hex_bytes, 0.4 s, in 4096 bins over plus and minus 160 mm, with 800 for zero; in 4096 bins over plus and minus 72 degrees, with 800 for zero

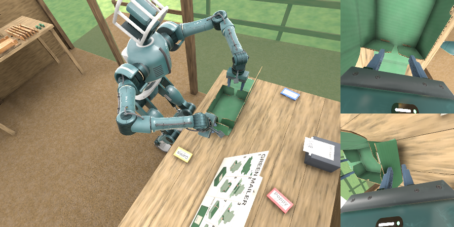R 87 837 489, 34 88 34, -42 46 -78, 25. L 258 855 774, 1 100 1, -85 0 53, 66. Base. Camera 1744, -13 80 58, 99 16 0

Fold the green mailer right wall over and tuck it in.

8224948635DD8C77D1607800800800800800800645800800800
